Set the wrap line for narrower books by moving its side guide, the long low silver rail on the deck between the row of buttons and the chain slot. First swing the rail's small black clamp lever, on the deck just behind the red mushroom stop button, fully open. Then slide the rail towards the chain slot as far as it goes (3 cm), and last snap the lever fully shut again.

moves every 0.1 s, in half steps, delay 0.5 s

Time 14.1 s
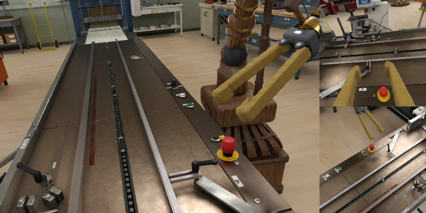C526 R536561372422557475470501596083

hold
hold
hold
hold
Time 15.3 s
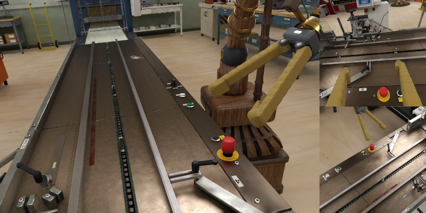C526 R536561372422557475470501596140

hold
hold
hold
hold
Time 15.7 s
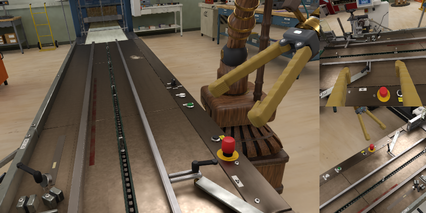C526 R536561372422557475470501596140

done
